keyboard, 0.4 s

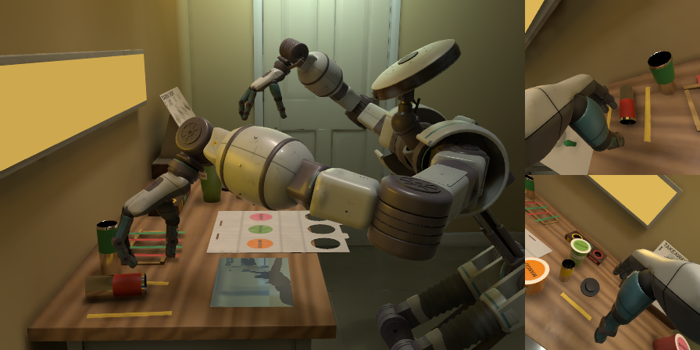R 3 249 1838, 0 100 0, -98 0 -17, 119, tips 21 -14 152, 30 130 154, 6 130 155. L -235 414 973, 1 100 -6, 87 2 49, 61, tips 21 -16 154, 34 -96 155, 9 -99 155. Base. Camera 1359, 0 25 97, 100 1 0

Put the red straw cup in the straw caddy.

L> a10 r5 w1 k4 e22 l1 z8 index 0 -3 0 middle 0 -1 0
